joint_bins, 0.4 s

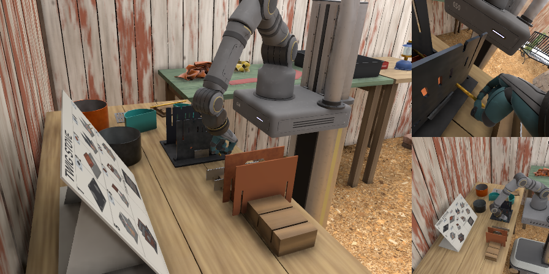R joints -38 46 -5 99 7 64 -147, 340 169 33, 20 -26 -95, -98 -3 -20, 0, tips 15 31 91, 16 43 92, 5 38 53. Torso joints 586. Base. Camera 717 997 497, -34 -85 -41, -93 36 3

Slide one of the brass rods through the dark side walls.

130 125 129 132 128 126 124 0 128 128 128 128 128 128 128 128 128 128 128 128 128
